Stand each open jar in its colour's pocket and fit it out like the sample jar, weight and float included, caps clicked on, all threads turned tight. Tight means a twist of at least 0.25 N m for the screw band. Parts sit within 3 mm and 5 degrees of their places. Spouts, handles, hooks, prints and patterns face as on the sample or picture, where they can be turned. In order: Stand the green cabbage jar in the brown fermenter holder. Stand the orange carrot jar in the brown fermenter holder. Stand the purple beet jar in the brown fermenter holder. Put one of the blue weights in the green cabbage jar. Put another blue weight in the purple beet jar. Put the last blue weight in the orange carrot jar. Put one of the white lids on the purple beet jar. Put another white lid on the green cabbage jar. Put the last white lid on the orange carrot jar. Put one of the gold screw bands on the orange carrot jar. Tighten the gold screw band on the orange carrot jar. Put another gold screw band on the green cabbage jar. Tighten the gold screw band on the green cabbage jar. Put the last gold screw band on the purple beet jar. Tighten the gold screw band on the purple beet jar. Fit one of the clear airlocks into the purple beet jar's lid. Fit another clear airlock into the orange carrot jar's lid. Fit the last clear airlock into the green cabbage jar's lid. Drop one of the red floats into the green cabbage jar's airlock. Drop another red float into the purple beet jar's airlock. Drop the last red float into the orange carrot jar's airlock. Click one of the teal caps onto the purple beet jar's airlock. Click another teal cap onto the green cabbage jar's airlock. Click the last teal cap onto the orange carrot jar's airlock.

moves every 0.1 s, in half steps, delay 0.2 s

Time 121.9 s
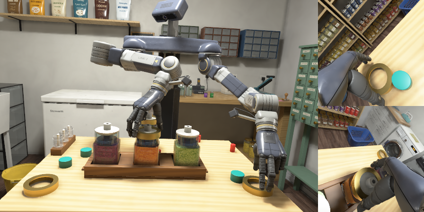C511 R497554423501600498425499434096t515488623i523606624m506607625r490540566l479539560e447491475 L586579401500600500520500598096t515512623i524394624m506394625r490460566l479460559e614535502

R504500503t500504501m500495500
Rt500507501i500494500m500495500
Rt500506500i500499500m500495500
Rt500505500m500495500
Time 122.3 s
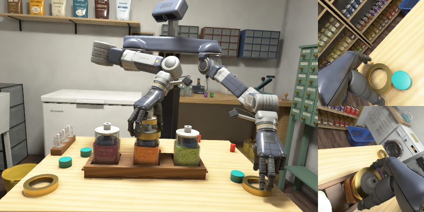C511 R497554423501600498425499434088t515495625i523597625m506600625r490540566l479539560e447491475 L586579401500600500520500598096t515512623i524394624m506394625r490460566l479460559e614535502

Rt500499500m500495500
Rt500505501i500495501m500498500
Rt500517501i500490501m500492500r500501498l500501498
R500496502t501529500i499485501m500487500r500500497l500500497
R500492502t501531499i499483501m500484499l501500497
R500488502t501531499i499483501m500483499r500500497l501500497
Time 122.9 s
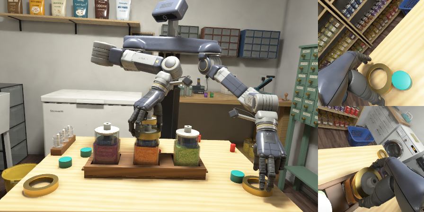C511 R498554423501600498425500434082t515499625i524596625m506597625r490540564l479539558e447491475 L586579401500600500520500598096t515512623i524394624m506394625r490460566l479460559e614535502

R500488502500496500500r500500497
R500488502500492500500l500500498
R500492502498494500500r499500497l500500498
R499496504
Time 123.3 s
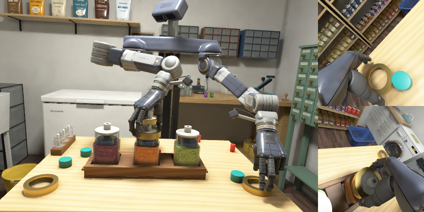C511 R498553423501600499427500432081t515499625i524595625m506596625r491540561l479539555e447491475 L586579401500600500520500598096t515512623i524394624m506394625r490460566l479460559e614535502

R499500504i498483501m500484499r500501497l500501498
R497502504
R497502504
Rt501531499r499501499l500501499
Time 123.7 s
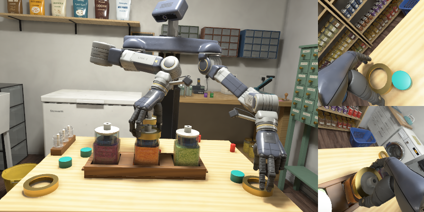C511 R498554423501600498427499431081t515499625i524596625m506596625r490541558l479540552e446492475 L586579401500600500520500598096t515512623i524394624m506394625r490460566l479460559e614535502

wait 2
Rr500501499l500501499
Rt501523500i499487501m500488500 L498500502t500491502i500503501m500504500
Rt500508501i500496501m500496500 L498512502t500490502i500504501m500505500
R500500502t500499500i500501500m500501500r500499501l500499501 L496526501500502500500i500505501m500505500
Rt500498500i500502500m500502500 L495528503t500495500i500505500m500505500
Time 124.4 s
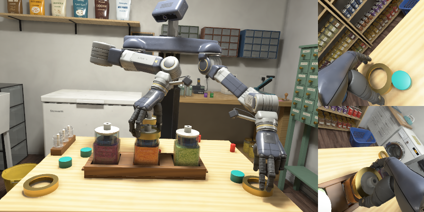C511 R497554423501600498427499431083t515498625i524596625m506597625r490542556l478542551e446492475 L586581401500600500520500598091t515504625i523398625m506398625r490460566l479460559e614535502

R500498502t500498500i500503500m500503500 L497522504i500505500m500505500
R500496502t500497500i500504500m500504500 L500510502t500503500i500504500m500505500
R500490502t500492499i500508499m500508500r500500502l501500502 Li500499500m500505500
R500472502r500499506l501497503 Lt500491501i500503501m500502500
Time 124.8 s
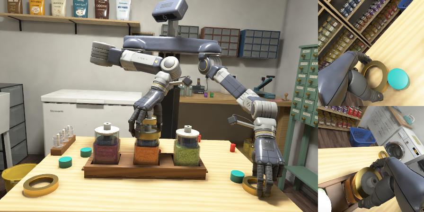C511 R498554423501600498427499431092t515494624i524601625m506601625r490541557l478541552e446492475 L585585401500600500521500598087t515505624i524403625m506403625r490460566l479460559e612537502

R496454499500498500500l501498505e497474504 Lt501477500i500509501m500508500r500500497l500500498
R485442481500492500500r500500503e491468507 Lt501466499i499516502m500514500
R470440459500486500500r500500502l500501503e487472508 Lt501466498i499518501m500518499r500500497l500500497
R453464438500484500500r500500502l500500502e480484509 Li499519501m500519499r500500497
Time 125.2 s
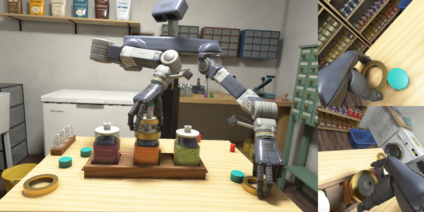C511 R496545421501600498429499429096t515488623i524606624m506607625r490540563l479539557e445487476 L585585401500600500521500598082t515500625i524403626m506403625r490460564l479460558e612537502

R442494426500482500500r500500502 L498498502r500500497l501499498
R435514425500482500500r500500502l501500501 Lr500500497l501499498
R432526431500482500500 Lt502466498i498517501m500517499r500500497l500499498
R428534440500482500500
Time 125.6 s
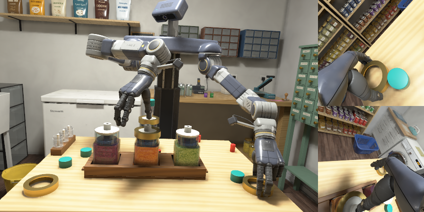C511 R483543404501600500440500420096t515488623i524606624m506607625r490540565l479539559e440486478 L585585401500600500521500598081t515501625i524404626m506404625r490460560l479459554e612537502

R425540448498484500500e474530508 Lr500499497l500500498
R422544456498484500500e474528510
R419548463500482502500e474532512 Ll500499498
R415550473500482502500e469538516
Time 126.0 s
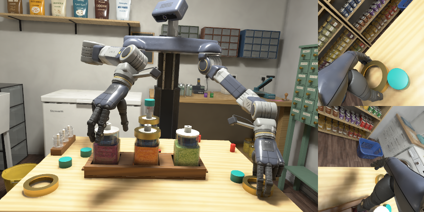C511 R469550393501600500450500413096t515488623i524606624m506607625r490540566l479539559e434492480 L585585401500600500521500598081t515501625i524404626m506404625r490459557l479459552e612537502

R414550481498482500500e467536519 Lr499499499
R415550489498484500500
R413550497500484500500
R415552501500482500500 Lt502466498r500498499
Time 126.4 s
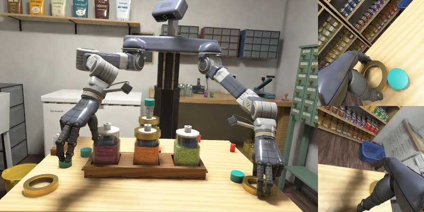C511 R447563388500600500464500407096t515488623i524606624m506607625r490540566l479539559e426500485 L585585401500600500521500598081t515501625i524404626m506404625r490459556l478458551e612537502

R416552505498482500500
R428546509498486502500e481532519
R440540509500488502500e490522515
R458532508500490500500
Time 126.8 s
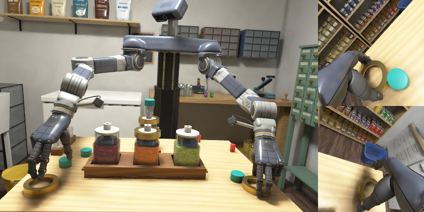C511 R431573388500600500474500403096t515488623i524606624m506607625r490540566l479539559e420508490 L585585401500600500521500598081t515501625i524404626m506404625r490457556l478458551e612537502

R475524506500494500500
R487512504
R497502504500498500500
hold
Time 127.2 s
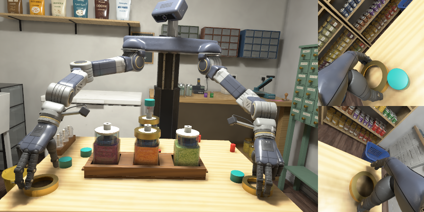C511 R424579389500600500479500402096t515488623i524606624m506607625r490540566l479539559e419512492 L585585401500600500521500598081t515501625i524404626m506404625r490457556l478458551e612537502

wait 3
R504498503
R504496503 L500498502
R504496503
hold
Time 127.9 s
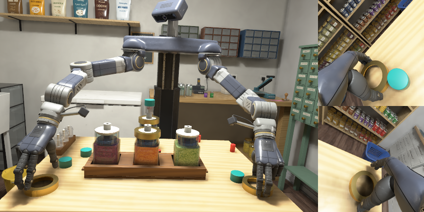C511 R425579389500600500480500402096t515488623i524606624m506607625r490540566l479539559e419512492 L585585401500600500521500598081t515501625i524404626m506404625r490457556l478458551e612537502

hold
L499486504
L499472504
L491458507498496500500
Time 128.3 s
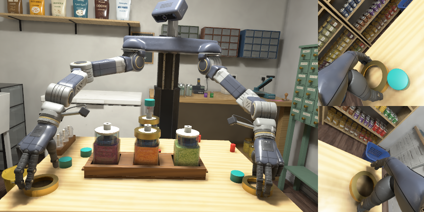C511 R425579389500600500480500402096t515488623i524606624m506607625r490540566l479539559e419512492 L585584402500600500521500598081t515501625i524404626m506404625r490457556l478458551e613537502

L480448511500490500500
L461432518500484500500e504480488
L441420525500480500500e500474484
L432418532500480500500
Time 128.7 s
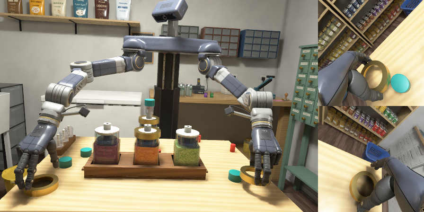C511 R425579389500600500480500402096t515488623i524606624m506607625r490540566l479539559e419512492 L580573403500600500514500599081t515501625i524404626m506404625r490457556l478458551e614534501

L428422534500480500500
L426426533500480500500
L424430535502480500500
L422432537502478500500e460462457
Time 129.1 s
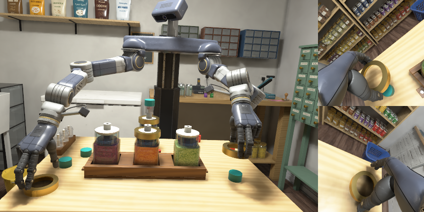C511 R425579389500600500480500402096t515488623i524606624m506607625r490540566l479539559e419512492 L564556410500600499498501600081t515501625i524404626m506404625r490457556l478458551e611529496

L418434536500478500500e452460456
L415440538500480500500e442462457
L415450540502480500500e435466462
L422468537500482500500e436476470
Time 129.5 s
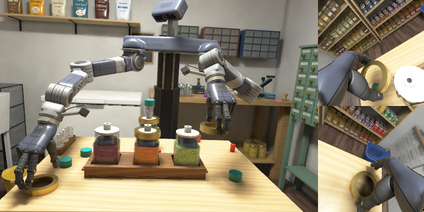C511 R425579389500600500480500402096t515488623i524606624m506607625r490540566l479539559e419512492 L546542418500600499482501598081t515501625i524404626m506404625r490457556l478458551e601521487

L435490530500486500500e444488479
L459514520502490500500e463502490
L482526511502492500500e482510499
L497518506
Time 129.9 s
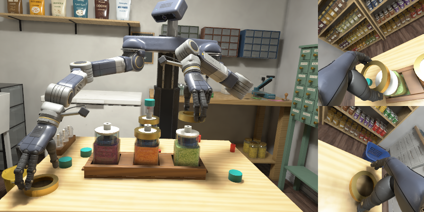C511 R425579389500600500480500402096t515488623i524606624m506607625r490540566l479539559e419512492 L531539424501600500471500596081t515501625i524404626m506404625r490457556l478458551e589518482

hold
L502500502
hold
L502500502
L504506503
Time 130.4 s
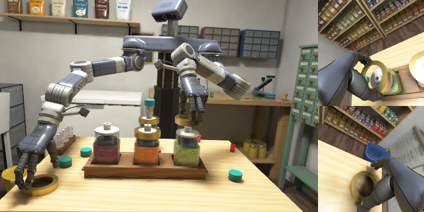C511 R425579389500600500480500402096t515488623i524606624m506607625r490540566l479539559e419512492 L531542425500600500469500595081t515501625i524404626m506404625r490457556l478458551e588519482

L506514503
L506522503498500500500
L504528503
L502530502
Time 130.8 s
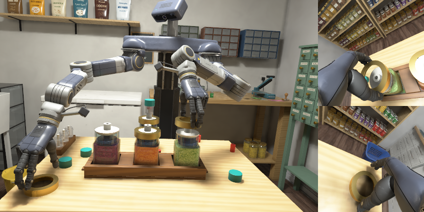C511 R425579389500600500480500402096t515488623i524606624m506607625r490540566l479539559e419512492 L531545425501600500469500595081t515501625i524404626m506404625r490457556l478458551e589521483

L502528502
L502522502
L504514503
hold
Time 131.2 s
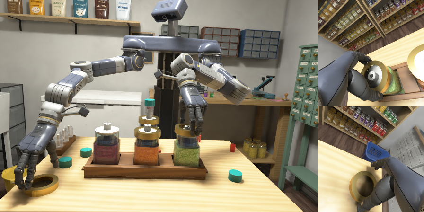C511 R425579389500600500480500402096t515488623i524606624m506607625r490540566l479539559e419512492 L531551425501600500469501595081t515501625i524404626m506404625r490457556l478458551e589525485

L502502502
hold
hold
L502502502500518500500
L504502503500542500500e537504512
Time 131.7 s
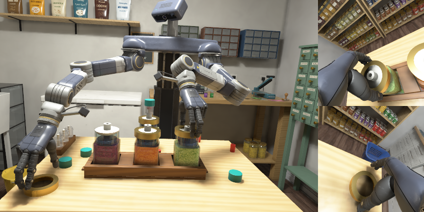C511 R425579389500600500480500402096t515488623i524606624m506607625r490540566l479539559e419512492 L531551425501600499469501595081t515501625i524404626m506404625r490457556l478458551e590525485

L504504503502570502500
L504504501502592500500
L504504503500600500500t502466498i497518501m501517499e555506527
L502504502500602500500
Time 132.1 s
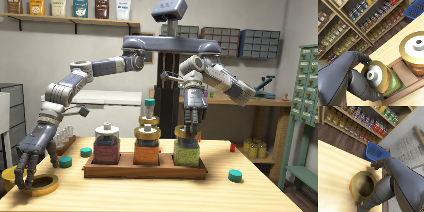C511 R425579389500600500480500402096t515488623i524606624m506607625r490540566l479539559e419512492 L531552425501600500517500599081t516501625i524404626m506404625r490457556l478458551e600527489

L502504500502600500500
L502504500502598502500
L502504502500598502500
L502504502500596500500t499466498i499518501
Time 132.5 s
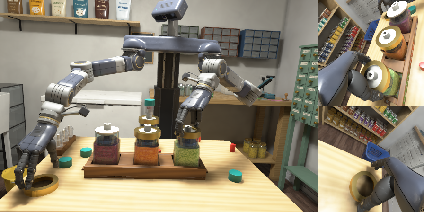C511 R425579389500600500480500402096t515488623i524606624m506607625r490540566l479539559e419512492 L531552424500600500579500561081t516500625i523404625m506404625r490457556l478458551e605526491

L502502502502584500500
L502502502502566500500
L502502502500540500500
L502502502500516500500
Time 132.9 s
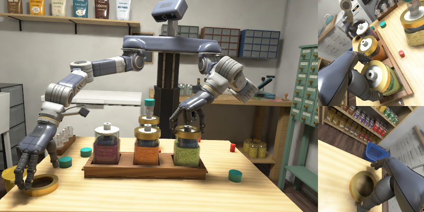C511 R425579389500600500480500402096t515488623i524606624m506607625r490540566l479539559e419512492 L531552424500600500600500504081t515500625i524404625m506404625r490457556l478458551e596521485

hold
hold
L502498502500500500500
hold
hold
